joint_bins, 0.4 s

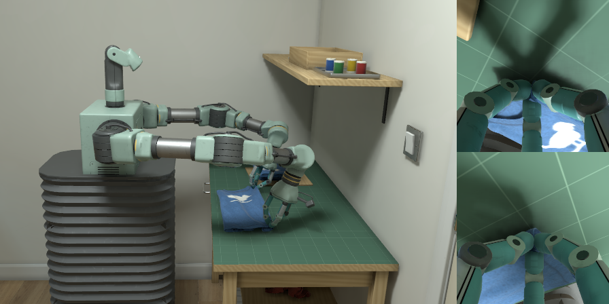R joints 95 21 -111 57 -103 113 -37, 563 -199 31, -33 -1 -94, -80 -53 29, 1, tips 0 -7 147, 5 5 148, -8 6 147. L joints 89 19 -97 59 -115 120 -29, 553 150 31, -33 -1 -94, 84 -47 -29, 2, tips 0 8 147, 7 -6 148, -9 -6 146. Torso joints 254. Base. Camera 301 -1573 672, 7 96 -28, 100 -7 3

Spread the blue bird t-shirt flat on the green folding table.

126 128 129 126 127 124 129 60 128 128 128 128 128 128 128 128 128 126 128 129 128 127 123 130 57 128 128 128 128 128 128 128 128 128 128 128 128 128
